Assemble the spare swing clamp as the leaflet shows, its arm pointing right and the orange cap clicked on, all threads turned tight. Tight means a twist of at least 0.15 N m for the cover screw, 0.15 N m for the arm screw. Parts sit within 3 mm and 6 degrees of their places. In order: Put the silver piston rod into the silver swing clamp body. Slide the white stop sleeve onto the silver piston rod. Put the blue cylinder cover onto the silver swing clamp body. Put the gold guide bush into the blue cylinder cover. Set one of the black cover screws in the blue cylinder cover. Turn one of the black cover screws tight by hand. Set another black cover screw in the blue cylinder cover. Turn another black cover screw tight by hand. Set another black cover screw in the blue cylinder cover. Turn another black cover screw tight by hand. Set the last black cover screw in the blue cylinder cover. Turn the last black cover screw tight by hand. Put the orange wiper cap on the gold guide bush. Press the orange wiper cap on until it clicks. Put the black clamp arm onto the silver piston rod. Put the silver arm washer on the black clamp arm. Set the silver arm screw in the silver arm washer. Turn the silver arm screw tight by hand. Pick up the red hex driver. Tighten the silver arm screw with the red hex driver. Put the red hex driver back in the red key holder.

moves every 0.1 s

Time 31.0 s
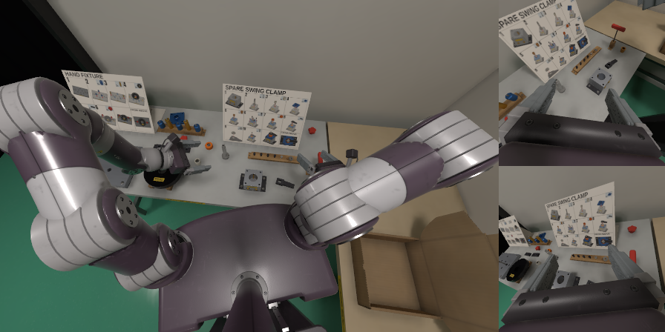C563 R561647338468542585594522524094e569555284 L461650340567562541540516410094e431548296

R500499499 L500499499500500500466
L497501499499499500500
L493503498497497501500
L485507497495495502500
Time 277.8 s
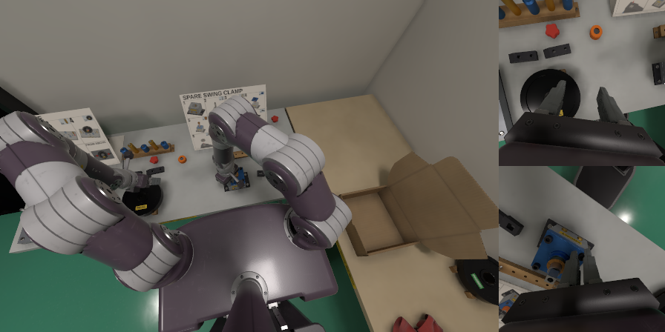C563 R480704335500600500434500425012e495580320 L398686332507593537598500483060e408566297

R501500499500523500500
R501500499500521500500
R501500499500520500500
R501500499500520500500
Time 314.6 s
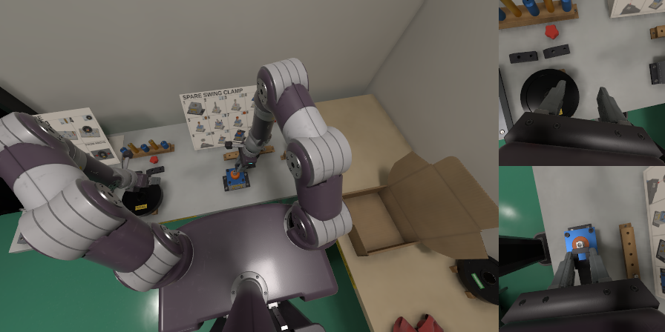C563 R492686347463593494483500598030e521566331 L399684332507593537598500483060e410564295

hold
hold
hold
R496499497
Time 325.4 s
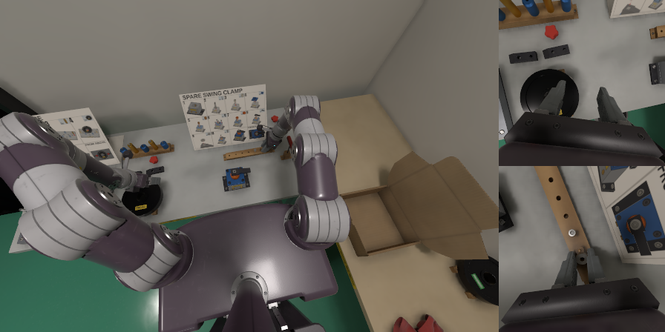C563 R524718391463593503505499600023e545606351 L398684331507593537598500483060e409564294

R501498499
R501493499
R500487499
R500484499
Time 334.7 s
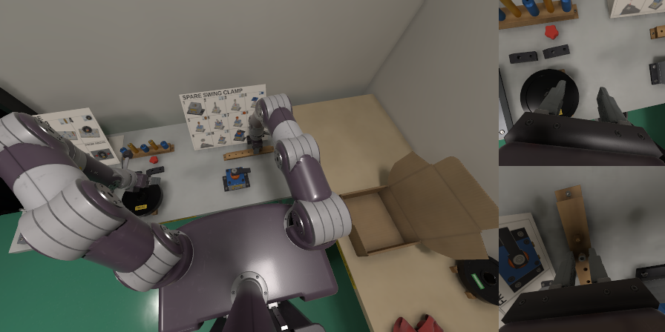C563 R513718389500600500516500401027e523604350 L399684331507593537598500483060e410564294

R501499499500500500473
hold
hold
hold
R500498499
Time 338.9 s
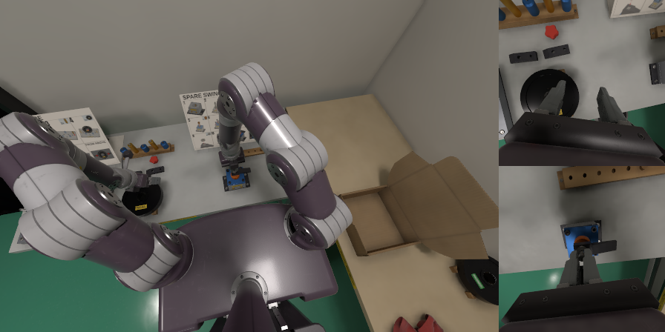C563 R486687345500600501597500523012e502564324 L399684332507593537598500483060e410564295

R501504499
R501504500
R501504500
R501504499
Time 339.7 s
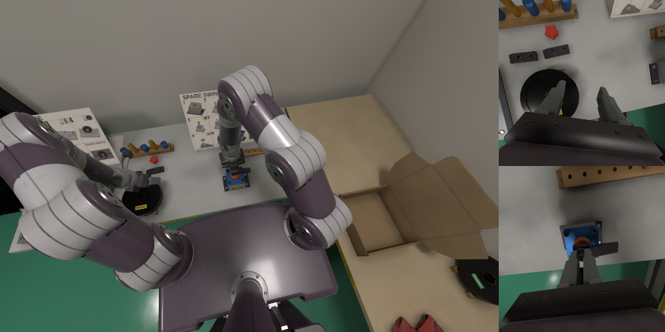C563 R486689345500600501597500523012e501566325 L399684332507593537598500483060e410564295

hold
hold
hold
R501500499500518500500
R501500499500537500500
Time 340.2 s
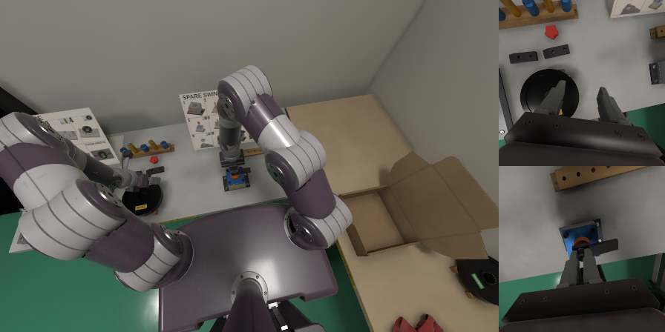C563 R486689345500600501600500506012e501566325 L399684332507593537598500483060e410564295

R501500499500550501500
R501500499500557501500
R501500499500560501500
R501500499500562501500
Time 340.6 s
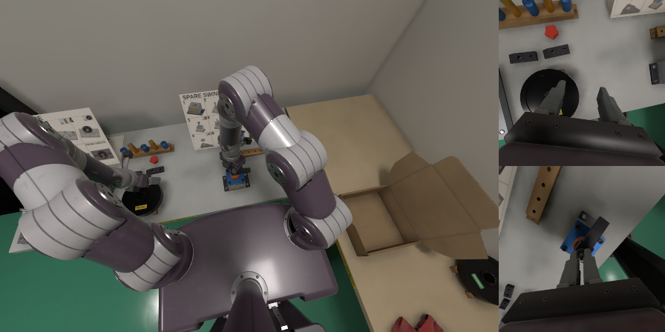C563 R487689345500600501572501431012e502566325 L399684332507593537598500483060e409564295

R500500499500562501500
R500500499500558500500
R500500499500544500500
R500500499500530501500
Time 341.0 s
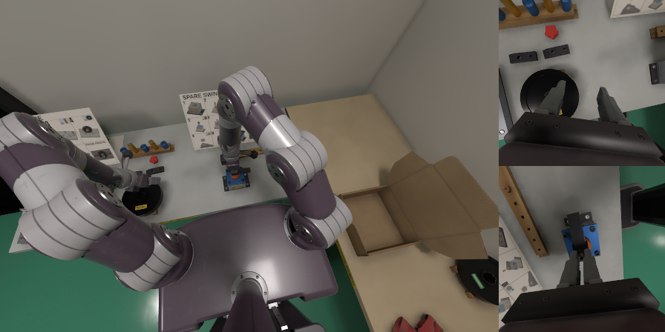C563 R486689345500600501507501400012e501566325 L398684332507593537598500483060e409564295

R500500499500522501500
R500500499500520501500
R500500499500520500500
R500500499500520500500
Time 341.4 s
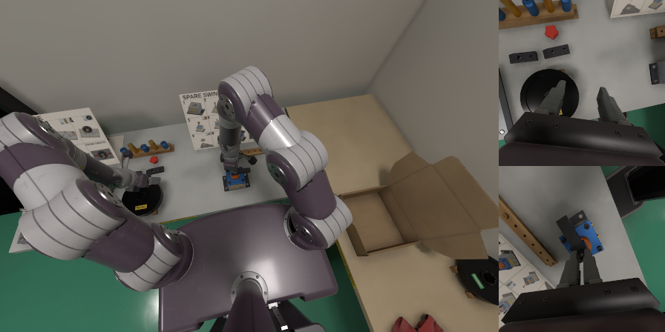C563 R486689345500600501481501402012e501566325 L398684332507593537598500483060e409564295

R500500499500520501500
R500500499500520501500
R500500499500520501500
R500500499500520501500
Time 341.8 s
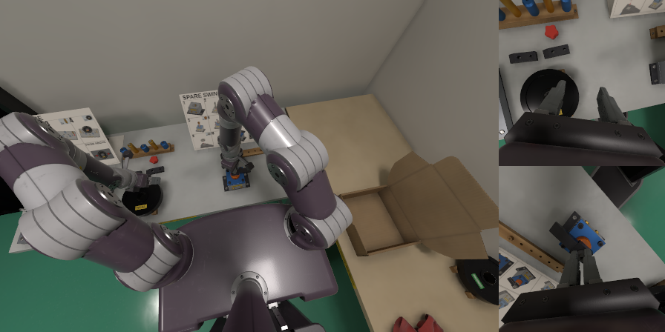C563 R486689345500600501450501413012e502566325 L398684332507593537598500483060e409564295

R500500499500520501500
R500500499500520500500
R500500499500520500500
R500500499500520501500
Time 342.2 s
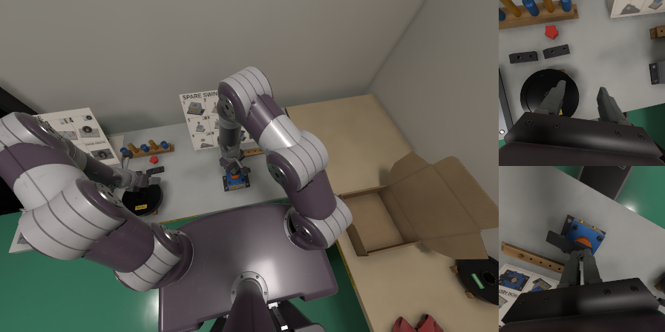C563 R486689345500600501427501432012e501566325 L399684332507593537598500483060e409564295

R500500499500520501500
R500500500500520501500
R500500499500520500500
R500500499500520501500
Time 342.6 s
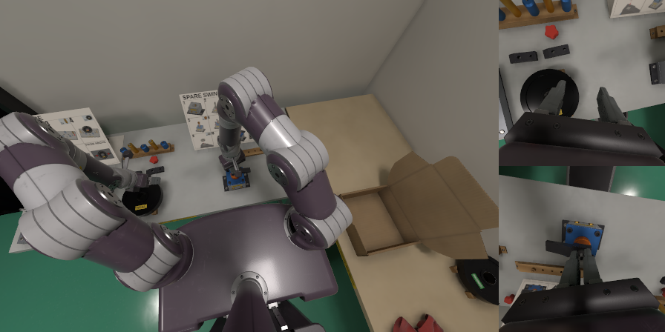C563 R486689345500600501410501456012e501566325 L398684332507593537598500483060e409564295

R500500499500520501500
R500500500500520501500
R500500499500520500500
R500500499500520501500
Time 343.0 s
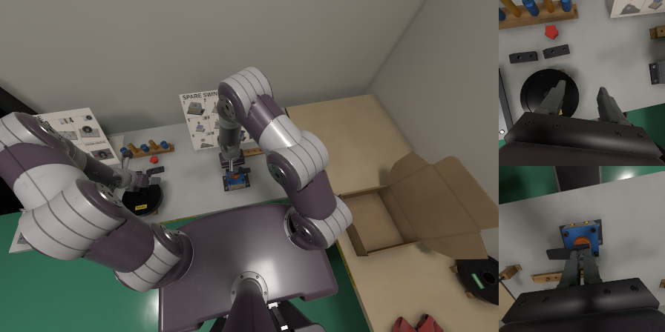C563 R486689345500600501401500484012e502567325 L399684332507593537598500483060e409564295

R500500499500520501500
R500500500500523501500
R500500500500536501500
R500500500500551501500
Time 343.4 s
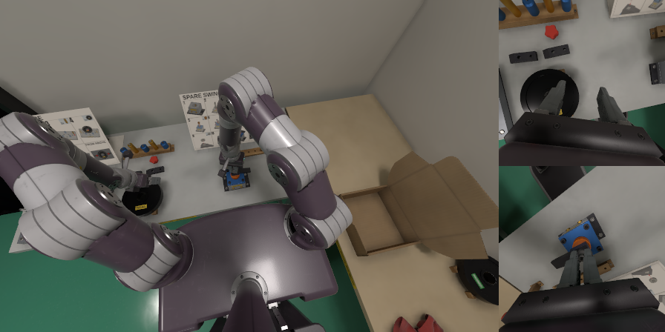C563 R486689345500600501404500529012e502567325 L399684332507593537598500483060e409564295

R500500500500559501500
R500500500500561501500
R500500500501561501500
R500500500501562500500
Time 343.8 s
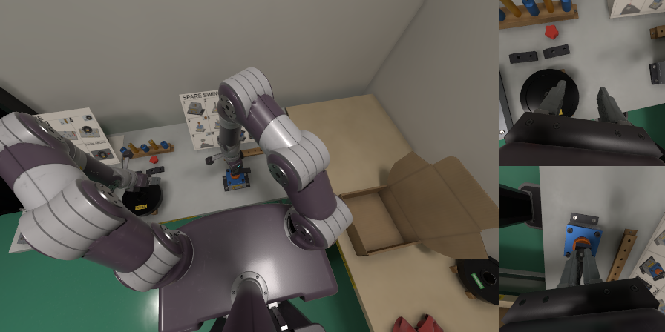C563 R486689345500600501462499592012e502567325 L399684332507593537598500483060e410564295

R500500500500561501500
R501500500500560501500
R501500500501554501500
R501500500501542500510
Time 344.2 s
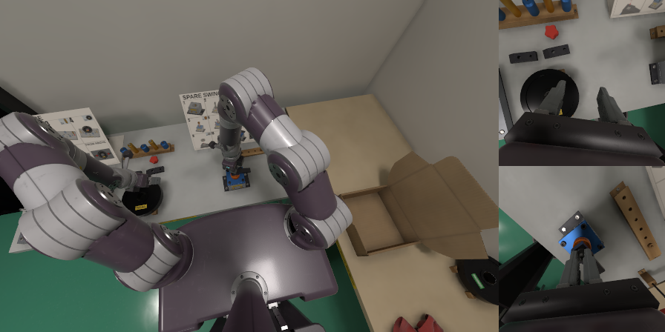C563 R486689345500600501541499591014e502567325 L399684332507593537598500483060e410564295

R501500499500510500507
R501500499500475500500
R501499499500452500500
R501499499500442500500
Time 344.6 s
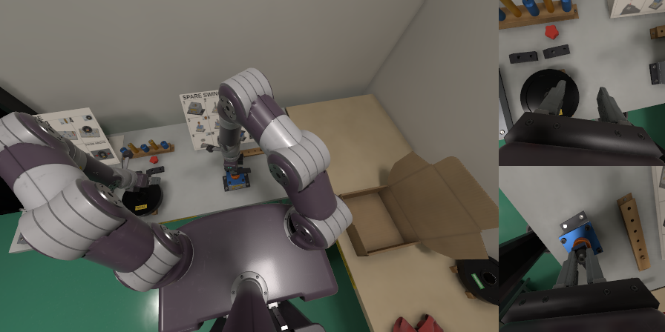C563 R486689345500600501503499600019e502567324 L399684332507593537598500483060e410564295

R501499499500440500500
R501499499500439500500
R502499499500439500500
R502499499500441500500
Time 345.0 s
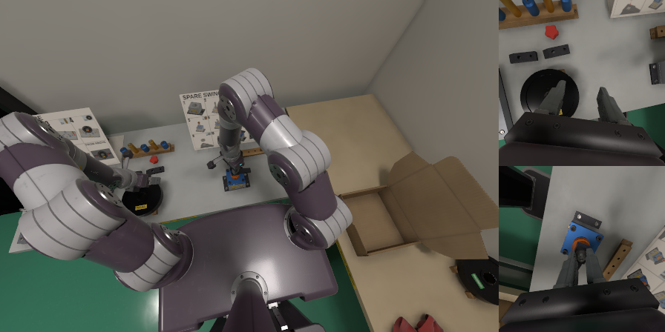C563 R486689345500600501433499574019e502567324 L399684332507593537598500483060e410564295

R502499499500455500500
R501499499500470500500
R501500499500478500500
R501500499500480500500
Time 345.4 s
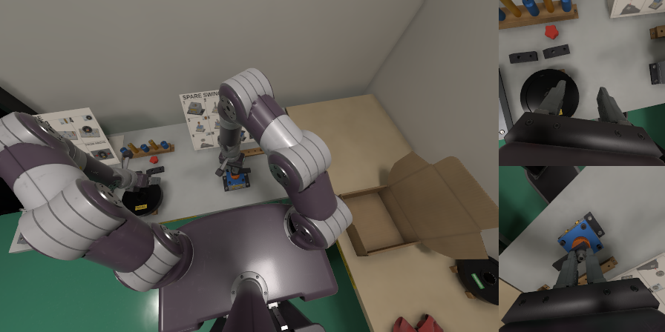C563 R486689345499600501404499527019e502567324 L399684332507593537598500483060e410564295

R501499499500481500500
R501499499500480500500
R502499499500480500500
R502499499500480500500
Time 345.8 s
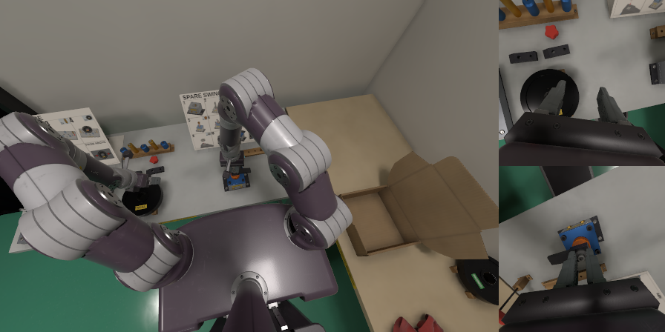C563 R486689345499600501400499498019e502567324 L399684332507593537598500483060e410564295

R501499499500481500500
R501499499500480500500
R501500500500480500500
R501499500500477500500
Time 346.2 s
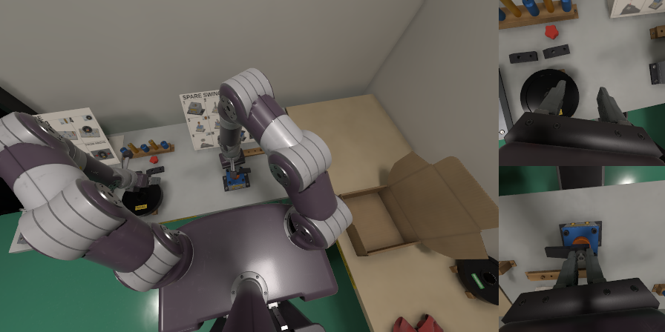C563 R486689345500600501405500469019e502567324 L399684332507593537598500483060e410564295

R502499499500464500500
R502499499500449500500
R502500499501441500500
R501499500501438500500
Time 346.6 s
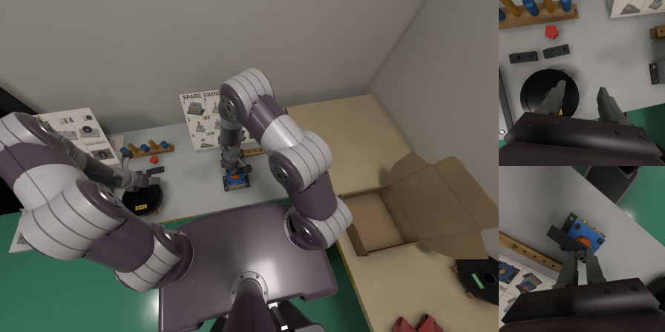C563 R487689345499600501442500419019e502567324 L399684332507593537598500483060e410564295

R501499500500439500500
R501499500500439499500
R501499499500440499500
R501499499500438500500
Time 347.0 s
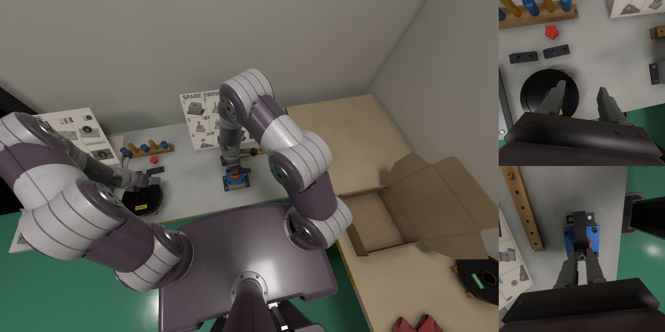C563 R486689345500600501537501407019e502567324 L399684332507593537598500483060e410564295

R501499500500438500500
R502500500500439500500
R501500499500439500500
R501499499500440500500
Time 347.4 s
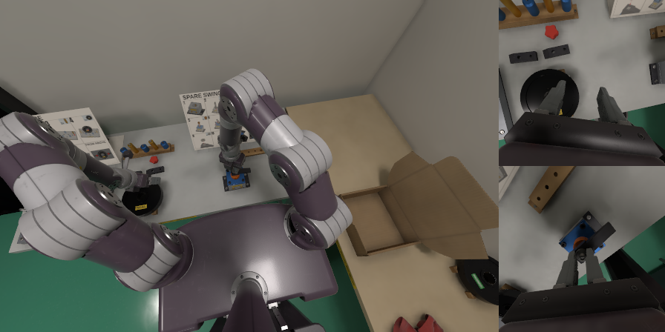C563 R486689345500600500595500470019e502567324 L399684332507593537598500483060e410564295

R501499499501446500500
R501499499501458500481
R501499499500491500500
R501499499500525501500
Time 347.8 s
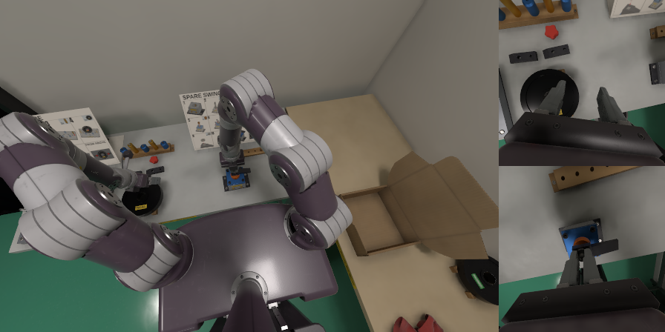C563 R486689345500600501600500506012e502567324 L399684332507593537598500483060e410564295

R501499499500548501500
R501499499500558500500
R501499499500561500500
R501499499500561501500
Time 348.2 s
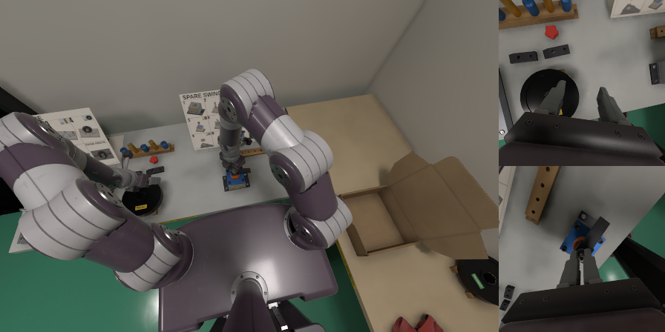C563 R487689345500600501572501431012e503567324 L399684332507593537598500483060e410564295

R501499499500560501500
R501499499500561501500
R500499499500561500500
R500499499500559500500
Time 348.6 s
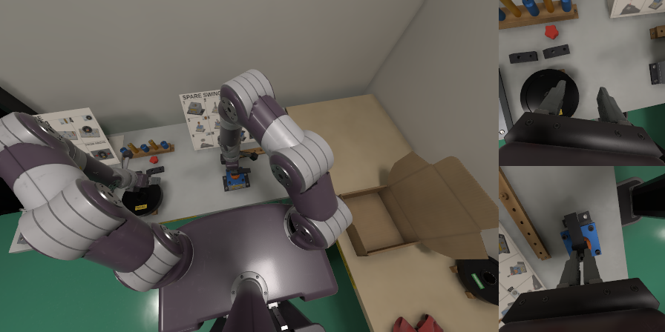C563 R486689345500600501493501400012e503567324 L399684332507593537598500483060e409564295

R500499499500545501500
R500499499500530501500
R500499499500522501500
R500499499500520500500
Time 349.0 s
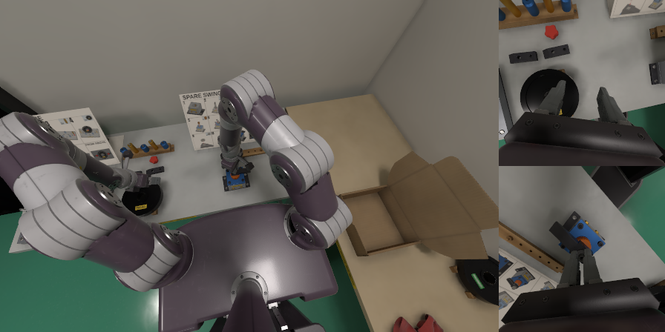C563 R486689345500600501450501413012e502567324 L398684332507593537598500483060e409564295

R500499499500520500500
R500499499500520501500
R501499499500495500500
hold
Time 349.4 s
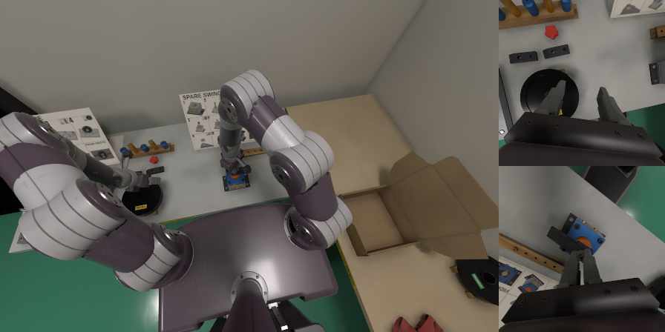C563 R486689345500600501443501418012e502567324 L399684332507593537598500483060e409564295

hold
hold
hold
R501499499500517500500
R500499499500535500500
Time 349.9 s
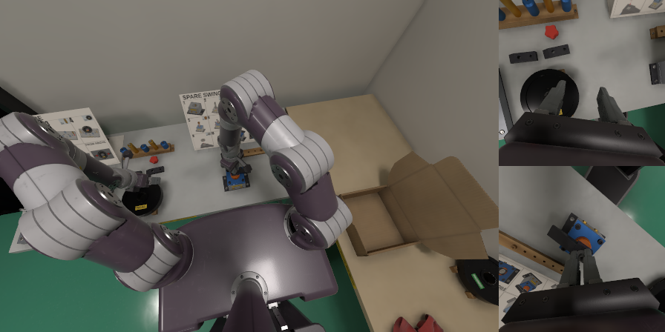C563 R487689345500600500437501422012e502567323 L399684332507593537598500483060e410564295

R500499499501548500500
R500499499501554501500
R500499499501558501500
R500499500500556501500
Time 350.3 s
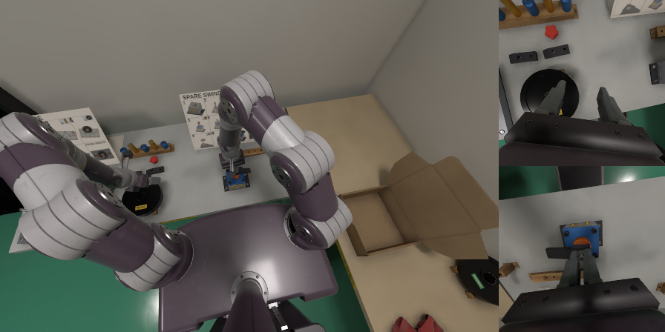C563 R486689344500600501403501476012e502567323 L399684332507593537598500483060e409564295

R500499500500543501500
R501499499501528501500
R501499499501521500500
R500499499500520500500
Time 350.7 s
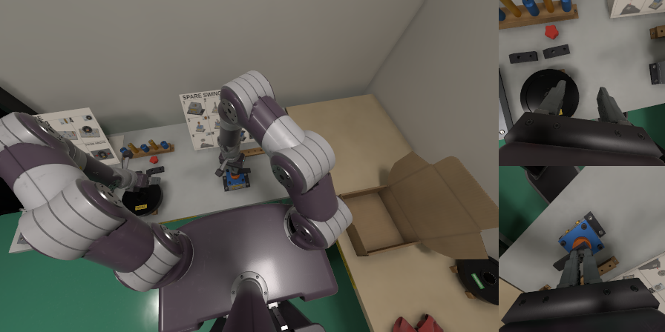C563 R486689345500600501406500535012e503568323 L399684332507593537598500483060e410564295

R500499500500519500500
R501499499500521501500
R501499499501535501500
R501499500501549500500
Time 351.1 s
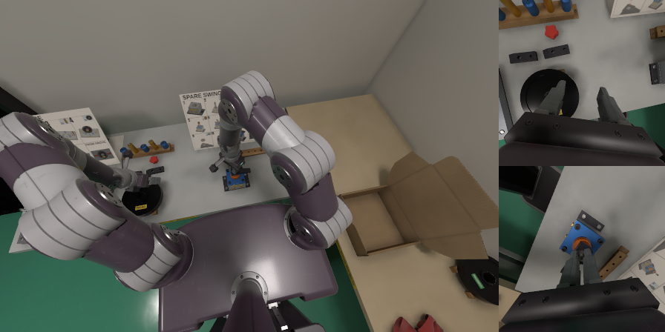C563 R486690345500600501426500567012e503568323 L399684332507593537598500483060e409564295

R500499500500557500500
R501499500501559501500
R501499499501559501500
R501499499501557501500
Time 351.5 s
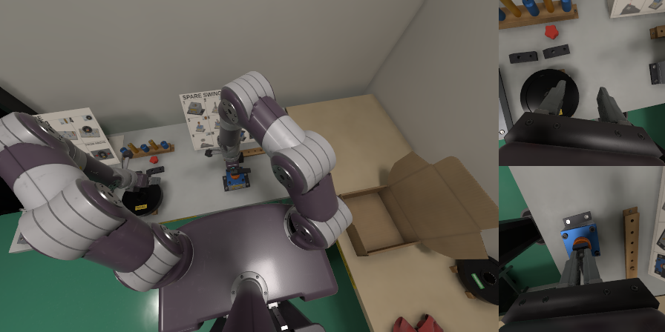C563 R486690345500600501500499600012e503568323 L399684332507593537598500483060e410564295

R501499500500552500500
R501499500500540500510
R501499499501508500507
R501500499500474500500
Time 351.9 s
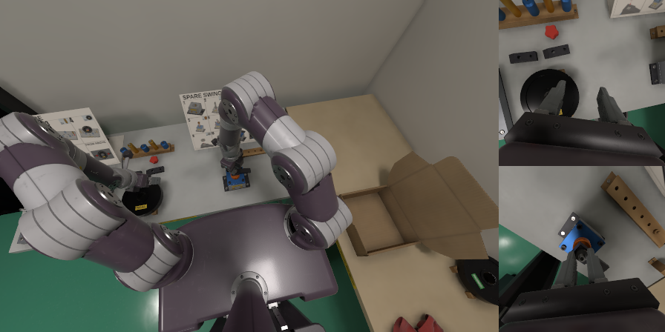C563 R486690345500600501549499587019e503568323 L399684332507593537598500483060e410564295

R501500499500452500500
R501499499500443500500
R501499498500439500500
R501499499499439500500
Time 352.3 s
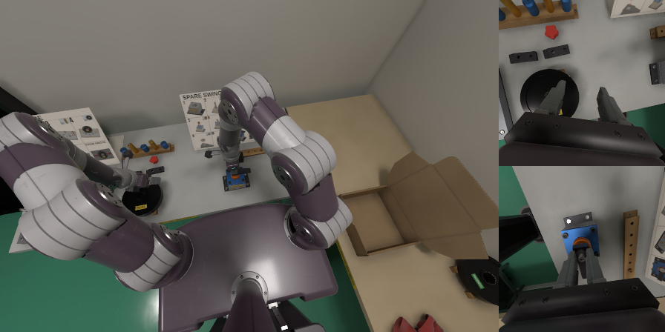C563 R486690345500600501485499599019e503568323 L399684332507593537598500483060e410564295

R501499499499439500500
R502499499500439500500
R502499499500438500500
R502499499500439500500
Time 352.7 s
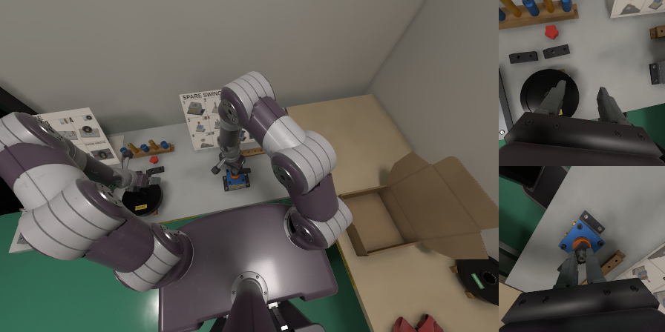C563 R486690345500600501408500540019e503568323 L399684332507593537598500483060e410564295

R501500499500440500500
R501500499500439500500
R502499499499439499500
R502499499499439499500
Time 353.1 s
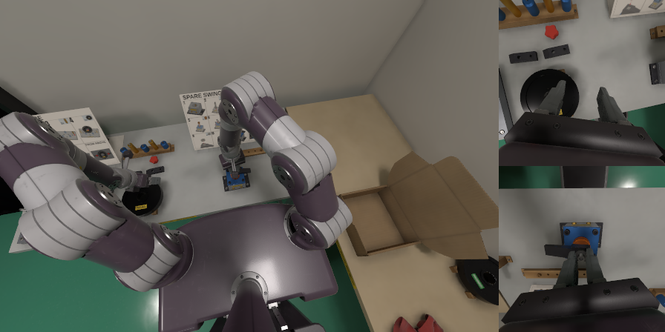C563 R486690345500600501411500455019e503568323 L399684332507593537598500483060e410564295

R502499500500438500500
R501499500500439500500
R501499500500439500500
R501499499500438500500
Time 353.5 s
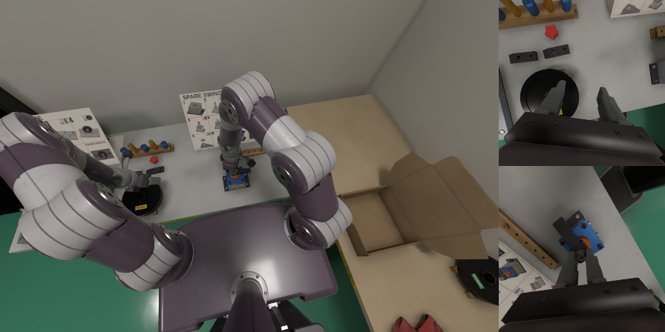C563 R486690345500600501479501402019e503568323 L399684332507593537598500483060e410564295

R502500499500439500500
R502500500500439500500
R501499500500440500500
R501499500500439500500e497499503 Le501500500
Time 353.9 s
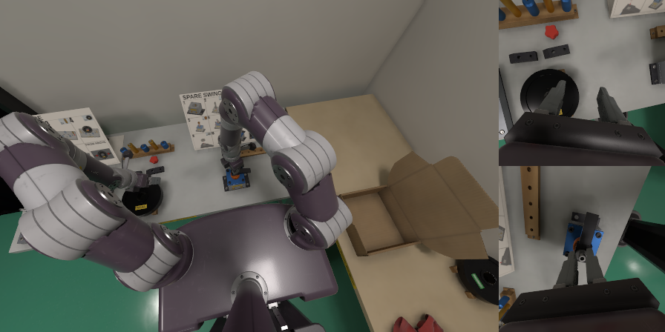C563 R487690345500600500563500422019e503568323 L399684332507593537598500483060e410564295

R501499499500439500500
R501500499500440500500
R501500499500446500500
R501499499500458500481
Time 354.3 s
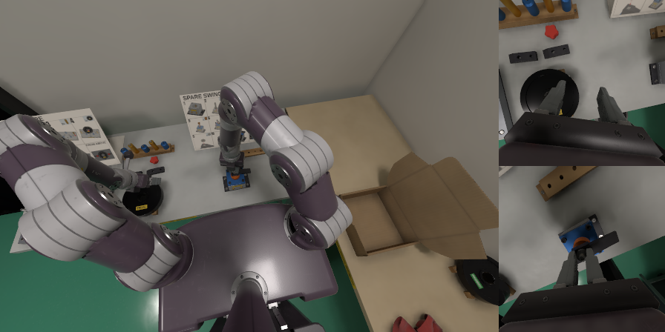C563 R486691345500600500600500496019e503569324 L399685332507593537598500483060e410565295

R501499499500491500500
R501499499500525500500
R501499499501548500500
R501499499501557500500
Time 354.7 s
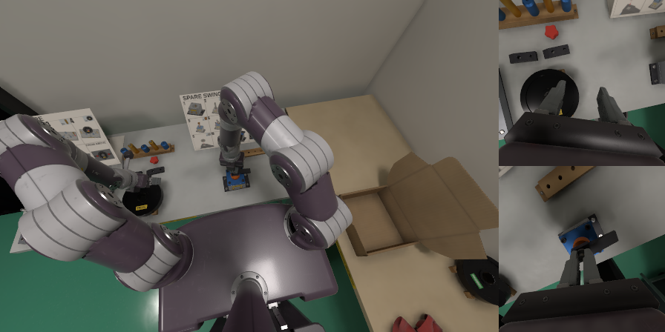C563 R486691345500600501597500475012e502569324 L399685332507593537598500483060e410565295

R501499499500560500500
R501499499500561501500
R501499499501561501500
R501499499500561500500
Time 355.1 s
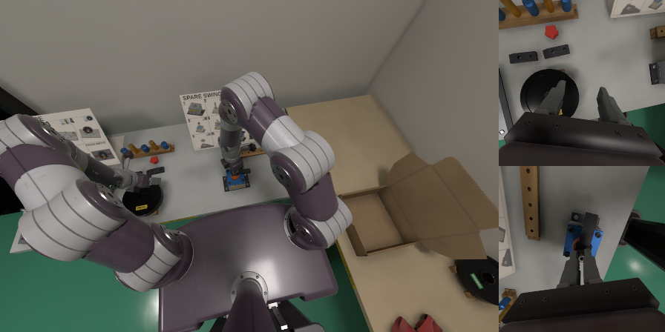C563 R487691345500600501543501410012e503569324 L399685332507593537598500483060e410565295

R501499499500561500500
R501499499500561500500
R500499499501561501500
R500499499501562501500
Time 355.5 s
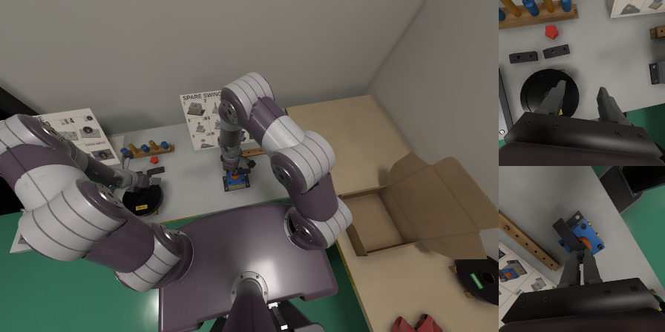C563 R487691345500600501457501410012e503569323 L399685332507593537598500483060e410565295

R500499499500561501500
R500499499500561500500
R500499499500561500500
R500499499501561501500
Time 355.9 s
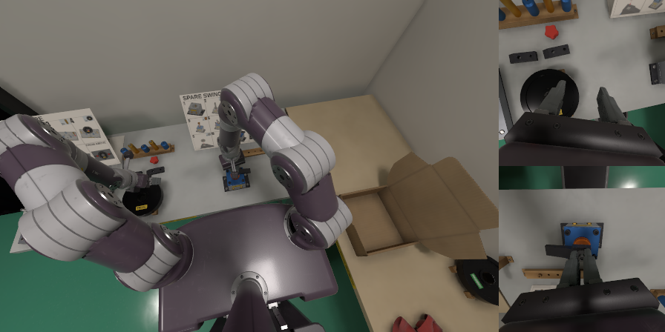C563 R486691345501600500403501476012e502569323 L399685332507593537598500483060e410565295

R500499499501562501500
R500499499501561501500
R500499500500561501500
R500499500500561501500
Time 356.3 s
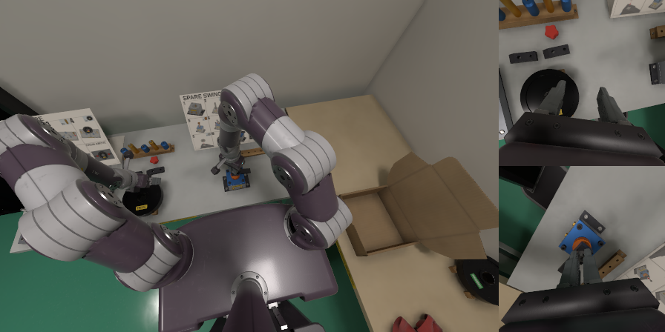C563 R486691345500600500421500561012e503569323 L399685332507593537598500483060e410565295

R501499500501561501500
R501499500501561500500
R501499500501562500500
R501499500501560500500
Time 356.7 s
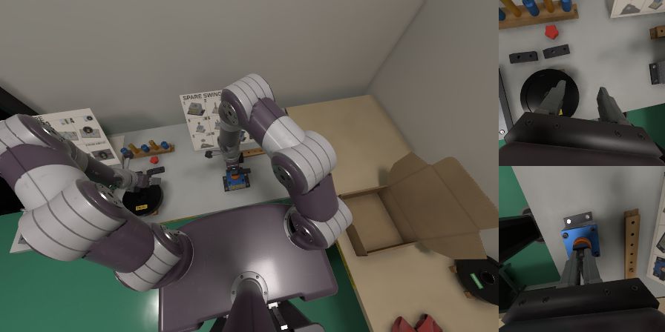C563 R486691345500600500497500600012e503569323 L399685332507593537598500483060e410565295

R501499500501554500500
R501499500501545500500
R501499499501527501500
hold
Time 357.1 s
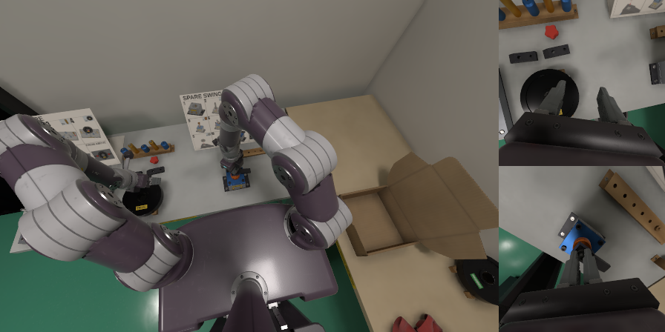C563 R486691345500600500557500582012e503569323 L399685332507593537598500483060e410565295

hold
R501499499500500500500
hold
hold
R501499499500482500510
